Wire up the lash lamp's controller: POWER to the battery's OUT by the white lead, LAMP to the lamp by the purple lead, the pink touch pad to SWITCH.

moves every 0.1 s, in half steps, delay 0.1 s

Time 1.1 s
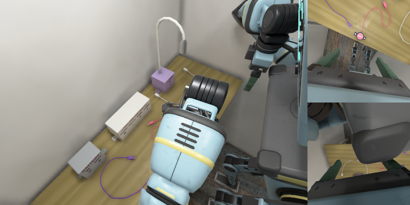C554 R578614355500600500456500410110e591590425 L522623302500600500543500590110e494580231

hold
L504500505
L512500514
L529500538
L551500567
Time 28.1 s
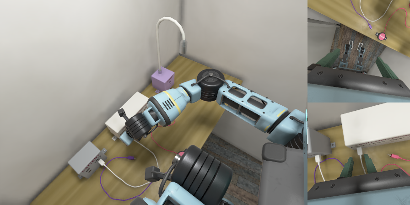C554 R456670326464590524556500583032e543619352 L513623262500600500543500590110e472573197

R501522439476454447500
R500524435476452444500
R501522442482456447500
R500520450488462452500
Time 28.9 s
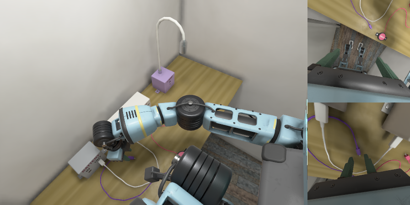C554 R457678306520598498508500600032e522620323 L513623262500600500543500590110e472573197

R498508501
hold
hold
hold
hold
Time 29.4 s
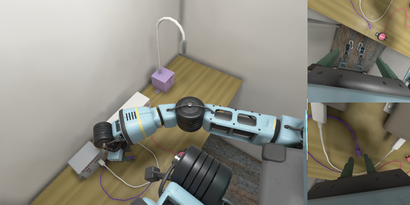C554 R457679306521598498508500600032e521621322 L513623262500600500543500590110e472573197

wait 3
R503512500500500500491
R503522500
R503528500
R503528500501500502500
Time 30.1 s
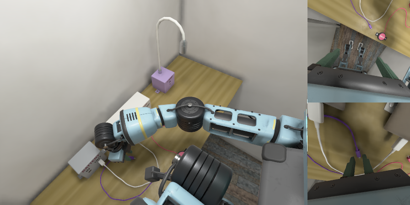C554 R457682306520598498508500600023e522622322 L513623262500600500543500590110e472573197

R502526499
R500522500
R500516500
R500510500
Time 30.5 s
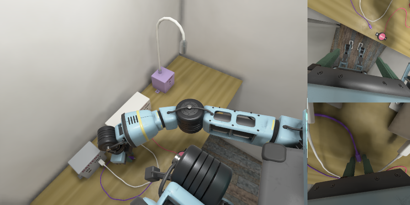C554 R457687306520598499508500600023e522625322 L513623262500600500543500590110e472573197

hold
hold
R500500500500500500477
hold
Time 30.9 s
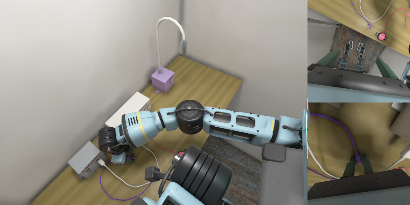C554 R457688306520598499508500600023e522626322 L513623262500600500543500590110e472573197

hold
hold
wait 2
R500488500
R500474500
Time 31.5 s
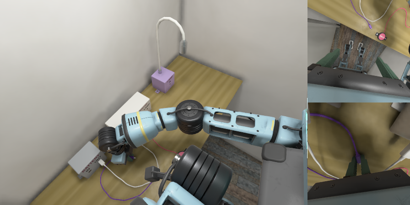C554 R457688306520598499508500600013e522626322 L513623262500600500543500590110e472573197

R501458502500498500500
R508450504500490500500
R520458512500470500500
R535476523500450500500
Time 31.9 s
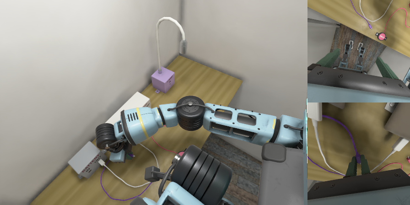C554 R458680306519598499505500600013e522622325 L513623262500600500543500590110e472573197

R548486532500428500500
R559486539499414498500
R563486541499408498500
R563486541500406500500
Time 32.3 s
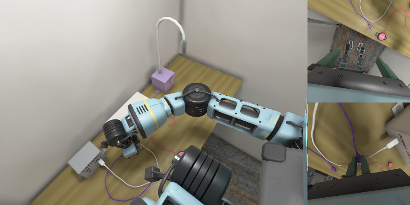C554 R466676312518598508463499593013e530619338 L513623262500600500543500590110e472573197

R563486541500406500500
R560488543500406500500
R547494555500406500500
R531502568499406498500
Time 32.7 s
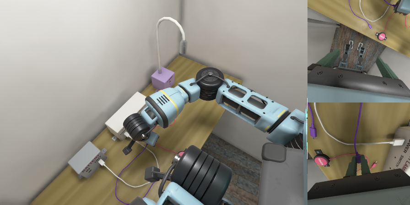C554 R481673322507598519408499538013e543616353 L513623262500600500543500590110e472573197

R516510581499406498500e567492545
R506514587500408500500e564494538
R500516589501412502500e562498534
R500516587501416502500
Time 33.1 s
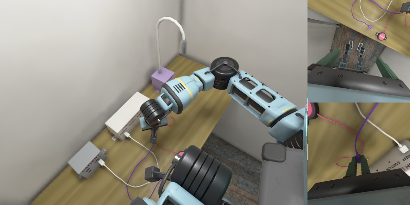C554 R486675339494598519405500470013e558614363 L513623262500600500543500590110e472573197

R498514575501428502500
R495510559500444500500
R491508542500464500500
R487502524
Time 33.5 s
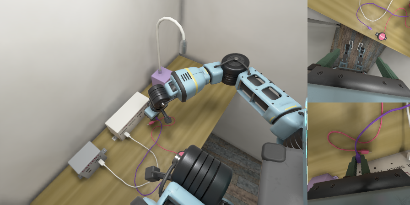C554 R485678356485598513433500426013e568615368 L513623262500600500543500590110e472574197

R488500513
R490500506500498500500
R494500502
hold
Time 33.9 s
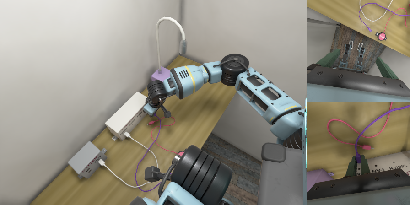C554 R483678359484598512439500421013e568616367 L513623262500600500543500590110e472574197

hold
hold
hold
hold
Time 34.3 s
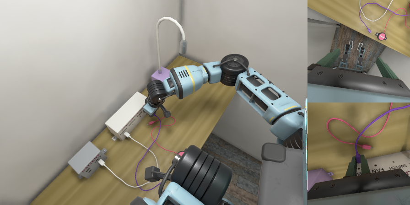C554 R483678359484598512439500421013e568616367 L513623262500600500543500590110e472574197

hold
hold
hold
R498498510
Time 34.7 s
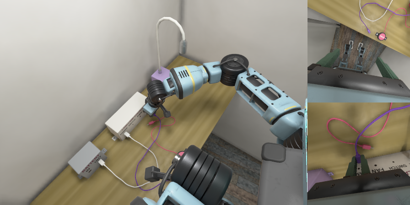C554 R483678359484598512439500421013e568616367 L513623262500600500543500590110e472574197

R497496518
R496496519501498502500
R494496518
R490502513
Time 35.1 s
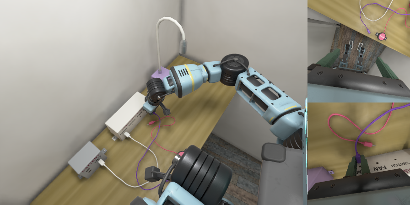C554 R482678362483598512439500420013e568616367 L513623262500600500543500590110e472574197

R488506510
R489510509
R489508509
R486504509501500502500
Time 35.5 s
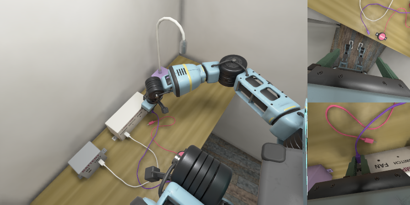C554 R480679365483598513440500420013e566616366 L513623262500600500543500590110e472574197

R483500514503500503500
R480498517504500505500
R480496517505500506500
R480496517
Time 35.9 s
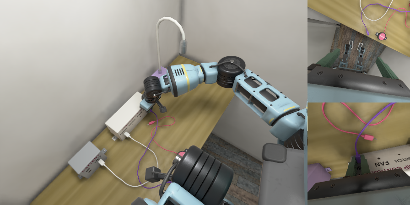C554 R478679366483598513440500420013e564617366 L513623262500600500543500590110e472574197

hold
hold
R488496510504500505500
R495498504503500503500
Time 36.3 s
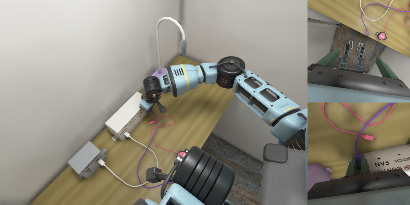C554 R478679366483598513440500420013e563617365 L514623262500600500543500590110e472574197

R498500501501500502500
R502500499500500500500
R502500499
hold
hold
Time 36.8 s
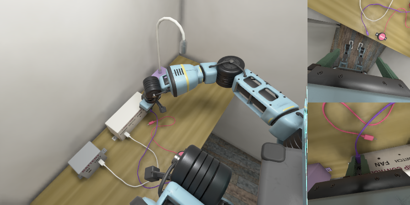C554 R478679366483598513440500420013e564616366 L513623262500600500543500590110e472574197

R502500499498500501519
hold
R502500499
hold
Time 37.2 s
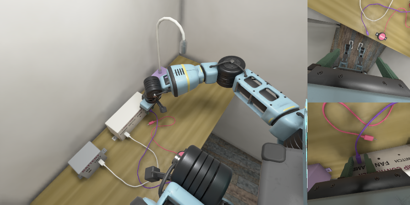C554 R478679366483598513440500420032e565617366 L513623262500600500543500590110e472574197

R503494497
R508484494
R514470488
R522458479502504499500
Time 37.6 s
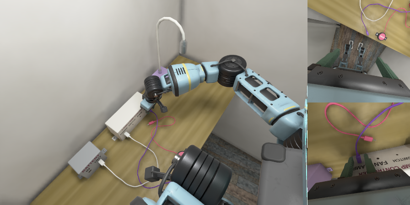C554 R479677365483598513439500420032e565616366 L513623262500600500543500590110e472574197

R526460462503518500500
R525480442504540505500e504484502
R523498425507558505500e488498495
R524506417510568505500
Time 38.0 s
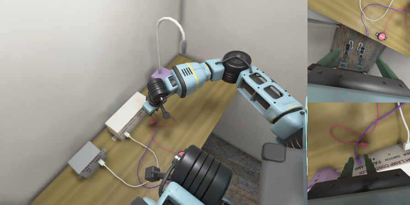C554 R484670357483597517428500431032e568612367 L513623262500600500543500590110e472574197

R523506410510572505500
R526508407511576504500
R526508404513580502500
R528508403513582500500
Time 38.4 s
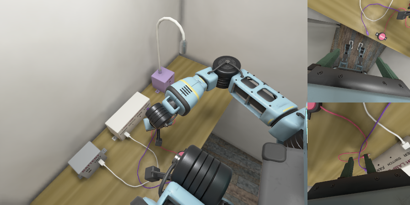C554 R490672335495594533401500484032e558614363 L513623262500600500543500590110e472573197

R530506399513584497500
R530506393515588496500e418510431
R530508390515590493500e420476424
R531508388512592490500e426450421
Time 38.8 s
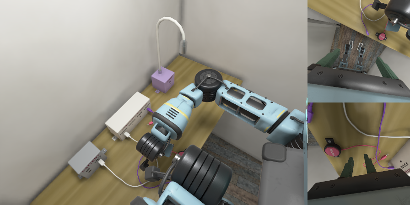C554 R496673312520590538411500546032e541617350 L513623262500600500543500590110e472573197

R532506386511594488500e437436420
R532506392510590487500e453454429
R525504406507578489500
R520510428504562492500
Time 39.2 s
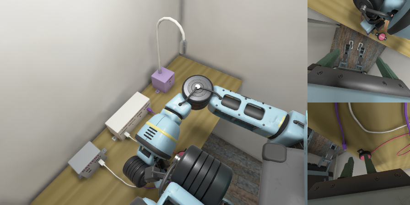C554 R503675289548585522459500591032e527606333 L513623262500600500543500590110e472573197

R510512460500536494500
R504516483499514498500
R502514496
R500508500
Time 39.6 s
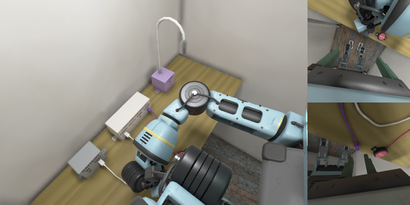C554 R505677281555583511480500598032e525610330 L513623262500600500543500590110e472573197

R498504501500500500500
hold
hold
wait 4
R502512499500500500491
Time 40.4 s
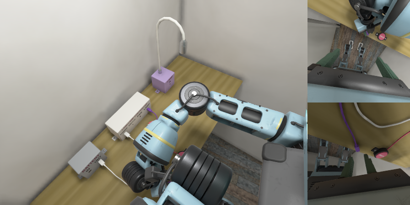C554 R505679281555583511481500598032e525610330 L513623262500600500543500590110e472573197

R503522500
R503528500500500503500
R501530502
R501528502
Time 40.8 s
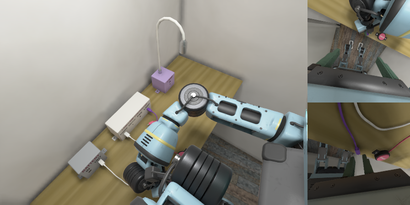C554 R506682281554583511481500598023e525613330 L513623262500600500543500590110e472573197

R500522500
R502516499
R502510499
R500504500
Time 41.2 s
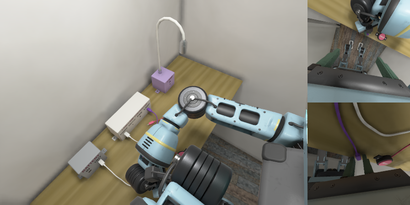C554 R506687281554584511481500598023e525615330 L513623262500600500543500590110e472573197

hold
R500500500500500500477
hold
hold
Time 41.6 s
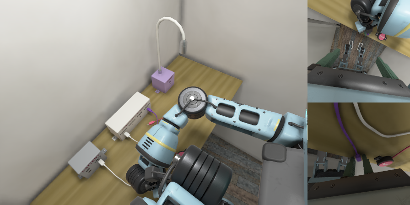C554 R506688281554584511481500598015e525616330 L513623262500600500543500590110e472573197

hold
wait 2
R498486501
R498470501
R500456506500496500500
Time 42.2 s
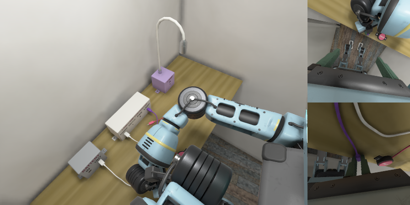C554 R506687281554584511481500598013e525615330 L513623262500600500543500590110e472573197

R499450517500490500500
R494462549500474500500
R493482582500454500500
R491492607500438500500e522462529
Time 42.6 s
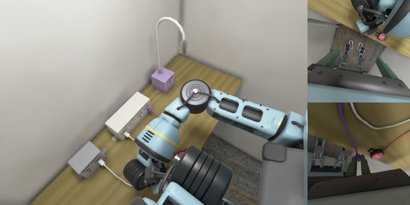C554 R505678284553584514475500597013e526609332 L513623262500600500543500590110e472573197

R488494622500428500500e527444532
R489492627500426500500e539450543
R496494629500426500500e551470557
R505496630501428502500e568468568
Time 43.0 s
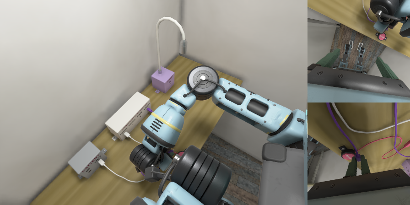C554 R503676311538583539428500570013e533600340 L513623262500600500543500590110e472573197

R518504629500428500500e584486578
R519498625500430500500e604488582
R527506624500430500500e620496579
R525504626501430502500e632492569
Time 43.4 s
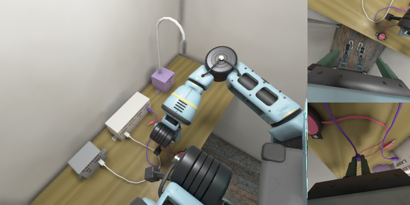C554 R505675336516583553404500529013e551596357 L513623262500600500543500590110e472573197

R525504626501430502500
R525504626500430500500
R525504626500430500500
R523504617501436502500
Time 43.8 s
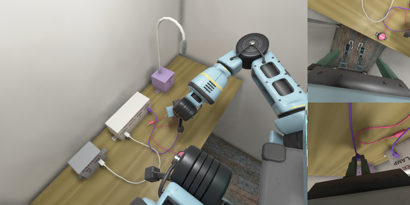C554 R512677367484583553404500471013e582597370 L513623262500600500543500590110e472573197

R521504605501442502500e619530501
R518502595501446502500e593530495
R513502583501452502500e570536496
R507502567501466502500e539526496
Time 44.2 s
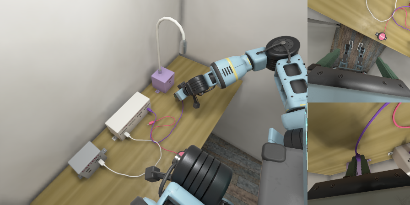C554 R516677391462583541427500432013e610604372 L513623262500600500543500590110e472574197

R495500544503484500500e506510500
R485498523502494499500e490502503
R488500508e488502502 Le498502501
R493498504e494500500
